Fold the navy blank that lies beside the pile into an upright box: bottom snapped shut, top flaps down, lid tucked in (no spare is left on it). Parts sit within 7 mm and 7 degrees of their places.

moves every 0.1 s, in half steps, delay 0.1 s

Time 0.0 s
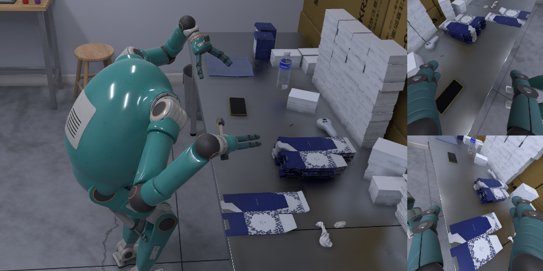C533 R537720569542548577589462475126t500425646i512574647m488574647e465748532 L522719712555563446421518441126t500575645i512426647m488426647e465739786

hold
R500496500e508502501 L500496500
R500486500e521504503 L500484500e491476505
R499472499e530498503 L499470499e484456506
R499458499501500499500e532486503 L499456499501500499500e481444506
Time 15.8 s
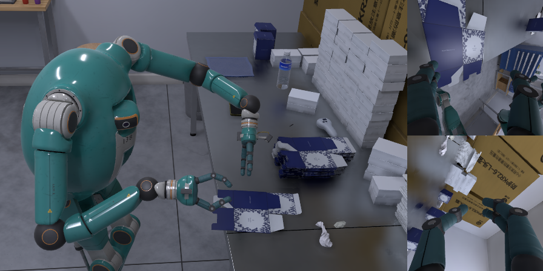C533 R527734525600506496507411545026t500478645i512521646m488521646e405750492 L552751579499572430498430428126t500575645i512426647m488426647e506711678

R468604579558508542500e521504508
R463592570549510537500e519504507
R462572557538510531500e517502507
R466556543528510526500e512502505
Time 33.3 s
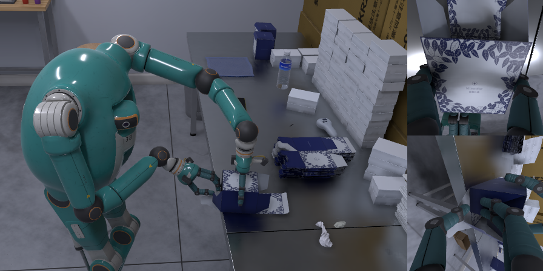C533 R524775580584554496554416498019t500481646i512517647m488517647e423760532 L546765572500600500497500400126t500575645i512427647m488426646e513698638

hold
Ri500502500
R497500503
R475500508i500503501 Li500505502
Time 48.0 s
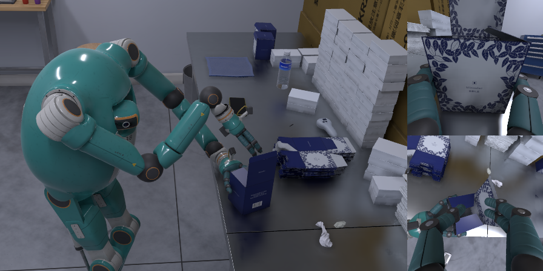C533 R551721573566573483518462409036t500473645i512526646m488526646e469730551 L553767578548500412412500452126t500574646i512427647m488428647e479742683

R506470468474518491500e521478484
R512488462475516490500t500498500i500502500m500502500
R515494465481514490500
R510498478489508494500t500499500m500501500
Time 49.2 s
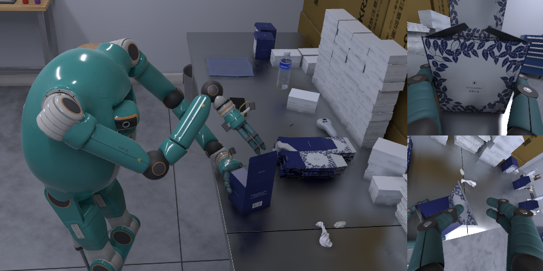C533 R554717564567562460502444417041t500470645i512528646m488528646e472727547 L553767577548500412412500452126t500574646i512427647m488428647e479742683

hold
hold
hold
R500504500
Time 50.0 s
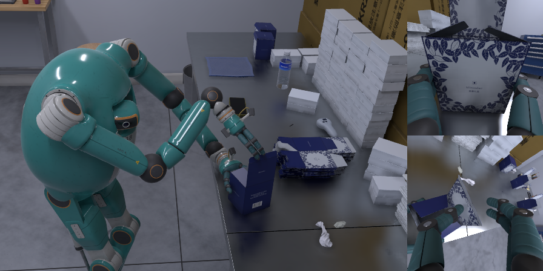C533 R554724563567557453497439421041t500470645i512528646m488528646e470731546 L553767577548500412412500452126t500574646i512427647m488428647e479742683

R501518501477516489500
R501510501475518487500
R500506500475518487500t500503499i500498500m500497500
R500504500474518486500t500502500
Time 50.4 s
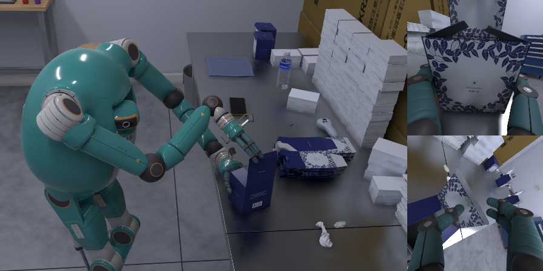C533 R554726562564541435481427434040t500472645i512528646m488528646e470730549 L553767578548500412412500452126t500574646i512427647m488428647e479742683

R501506501474518486500t500503500m500498500
R501506501475520487500i500498500m500498500
R503504500475520487500
R504504499475518487500t500505499i500496500m500496500
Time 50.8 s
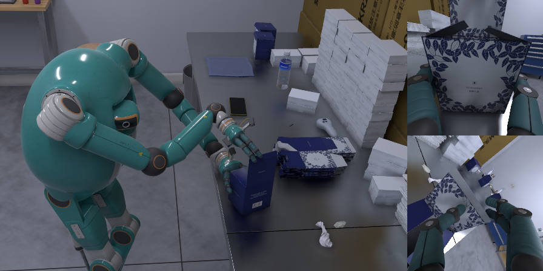C533 R555727562557521420465419453035t500474645i512526646m488525646e471727554 L553767578548500412412500452126t500574646i512427647m488428647e479742683

R506504492478514490500t500501500i500501500m500499500
R506504492482512492500t500503500i500499500m500498500
R506506495485512492500t500504499i500498499m500497499
R506506500486510493500t500501500i500499500m500499500
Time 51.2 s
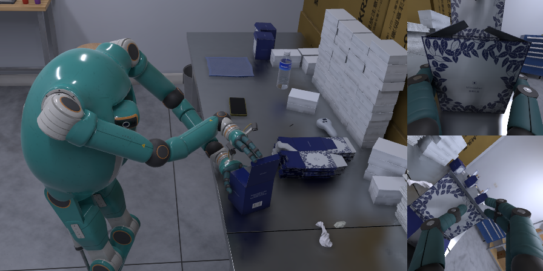C533 R556727561549504413454416470029t500478645i512524646m488523646e473722560 L553767577548500412412500452126t500574646i512427647m488428647e479742683

R503504500492506497500t500502500i500497500m500497500
Rm500498500
Rt500502500m500497500
Rt500502500i500498500
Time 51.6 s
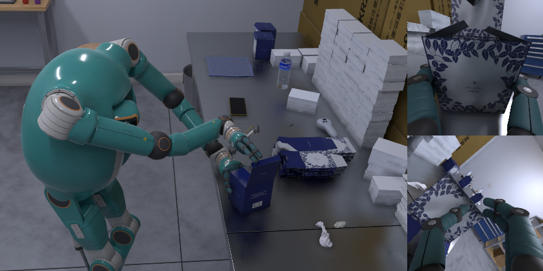C533 R556728561547500412452416474025t500480645i512522646m488521646e473719563 L553767577548500412412500452126t500574646i512427647m488428647e479742683

R500502500500500500500t500503499i500497499m500497499
Rt500504499i500496499m500496499
Rt500504499i500496500m500496499
Rt500503499i500497500m500496499
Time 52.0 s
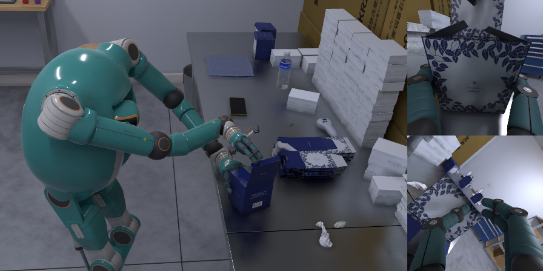C533 R556728561547500412452416474018t500484644i512518645m488518646e473719563 L553767578548500412412500452126t500574646i512427647m488428647e479742683

R500498500t500501500i500499500m500499500
R499496499501498501500t500495502i500503501m500503501
R499496496507496502500t500492502i500505501m500506501
R500496494512492505500t500492501i500506501m500506501
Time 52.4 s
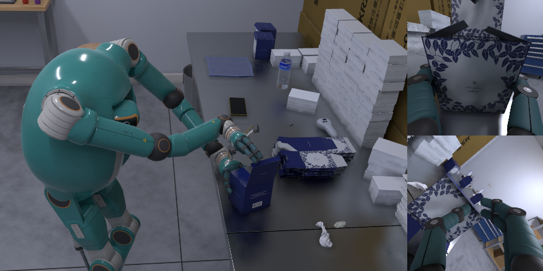C533 R556727561548503412453416472022t500481645i512519646m488519646e473721561 L553767578548500412412500452126t500574646i512427647m488428647e479742683

R500498494519486510500t500494500i500505500m500505500
R501498492525482513500t500496500i500504500m500504500e494528451
R501496492526480514500t500497500i500503500m500503500
R501496492526480514500t500497500i500504500m500503500
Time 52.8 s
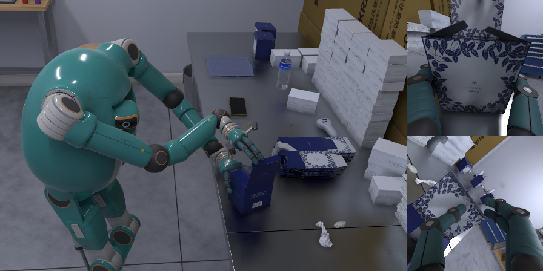C533 R556727559558522421466419453034t500474645i512525646m488525646e472727551 L553767578548500412412500452126t500574646i512427647m488428647e479741683

R502502490529480515500
R504506489528480513500t500497500m500503500
R503510492526480514500
R503514492526480514500i500501500
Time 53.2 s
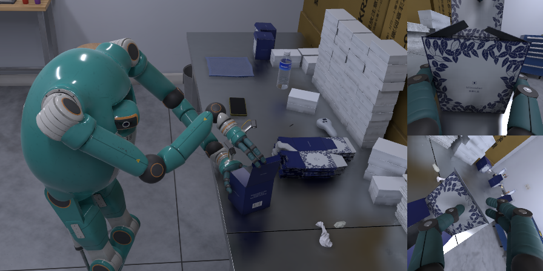C533 R557729557565543437483428433040t500471645i512528646m488528646e469731545 L553767577548500412412500452126t500574646i512427647m488428647e479741683

R505514493528480513500
R502514496528482513500
R493506519526482514500t500503500i500497500m500497500
R486496544525482513500
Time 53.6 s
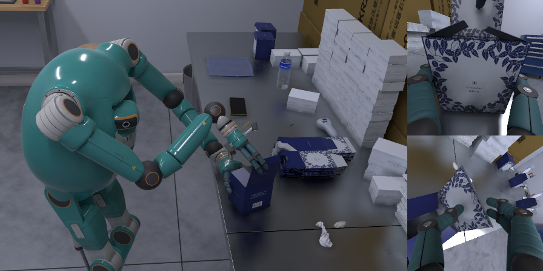C533 R557731558567561458501442418040t500471645i512528646m488528646e467734543 L553767577548500412412500452126t500574646i512427647m488428647e479741683

R476492561525482513500i500498500m500498500e500498521
R469496565525482513500t500505499i500496499m500496499
R463506564525482513500t500501500i500499500m500499500
R464516559525484513500t500504499i500497499m500497499
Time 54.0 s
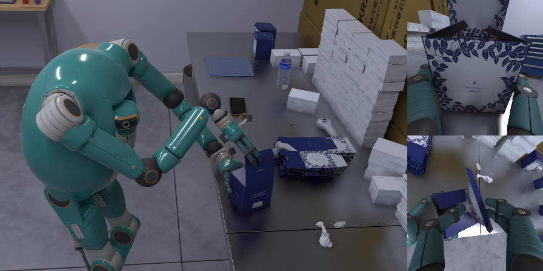C533 R550731572565573479518459410032t500475645i512524646m488524646e466735548 L553767577548500412412500452126t500574646i512427647m488428647e479742683

R470526545522484513500t500499501i500501501m500501501
R477528531522484513500
R482526516521484511500t500498501
R487520509519486510500
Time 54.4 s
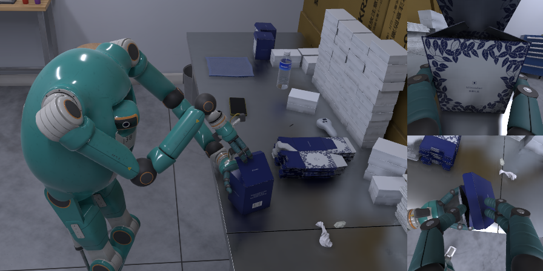C533 R545737580559580500532476408034t500475646i512525647m488525647e461739551 L553767578548500412412500452126t500574646i512427647m488428647e479741683

R493512504512492505500
R499504501504498502500
hold
hold
hold
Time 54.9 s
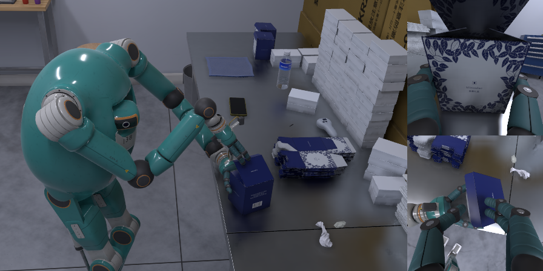C533 R544738581557582506535482408034t500475646i512525647m488525647e460740551 L553767578548500412412500452126t500574646i512427647m488428647e479742683

hold
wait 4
R503500495512492508500
R508498491525482513500e512492484
R509496489529480515500e521488466
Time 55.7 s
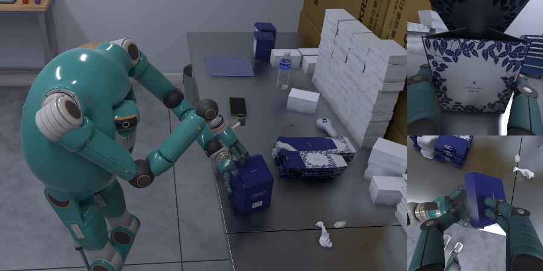C533 R545738580553583516542492410034t500475646i512525647m488525647e461739550 L553767578548500412412500452126t500574646i512427647m488428647e479741683

R508496491525484513500e521488466
R502500496505498503500e507496483
R496506501483512493500
R494506505472518487500
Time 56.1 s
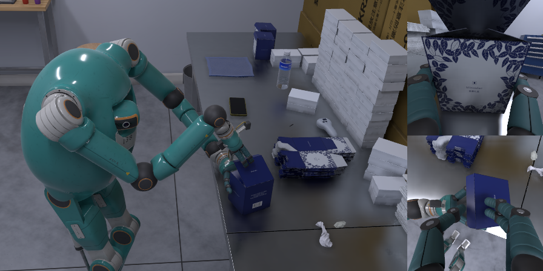C533 R545738579550584521544497410034t500475646i512525647m488525647e463738545 L553767577548500412412500452126t500574646i512427647m488428647e479741683

R494508502474520486500
R496508501474518486500
R497506500477516489500
R500508497481514490500
